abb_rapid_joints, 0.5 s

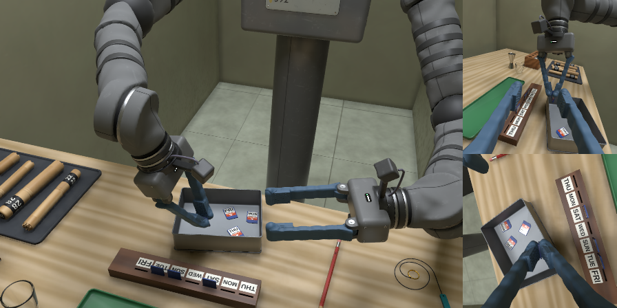R joints 80 14 -84 48 -110 104 -83, 641 -65 93, -20 31 -93, 96 -10 -24, 1. L joints 37 24 -26 72 -89 73 -96, 655 69 159, 25 -96 -12, -97 -25 0, 60. Camera 1090 134 613, -75 -24 -61, -30 95 0
T_ROB_R: MoveAbsJ [79.8,14.1,-84.4,47.6,-109.8,103.5,-82.7], vmax, fine, tool0;
T_ROB_R: g_MoveTo 0.7;
T_ROB_L: MoveAbsJ [37.2,24.0,-26.1,72.2,-88.9,73.3,-96.1], vmax, fine, tool0;
T_ROB_L: g_MoveTo 59.9;

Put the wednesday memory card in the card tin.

T_ROB_R: MoveAbsJ [77.5,17.8,-85.1,51.1,-104.1,114.4,-78.6], vmax, fine, tool0;
T_ROB_R: g_MoveTo 0.0;
T_ROB_L: MoveAbsJ [37.2,24.1,-26.1,72.3,-88.9,73.3,-96.0], vmax, fine, tool0;
